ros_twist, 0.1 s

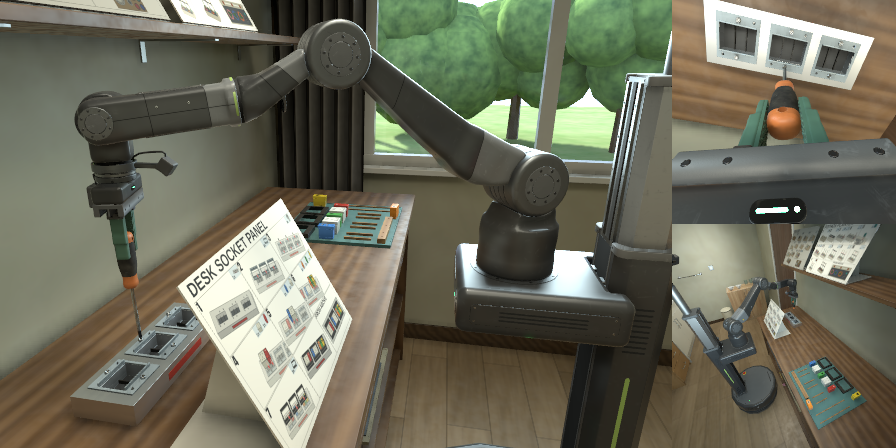R 737 267 227, 0 0 -100, -29 96 0, 31. Base. Camera 216 979 541, 20 -93 -32, -98 -21 0

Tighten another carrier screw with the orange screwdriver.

twist: {linear: {x: -0.001, y: 0.005, z: -0.009}, angular: {x: -0.02, y: -0.07, z: 2.29}}
gripper: {position: 0.021}
cmd_vel: {linear: {x: 0.000, y: 0.000}, angular: {z: 0.00}}
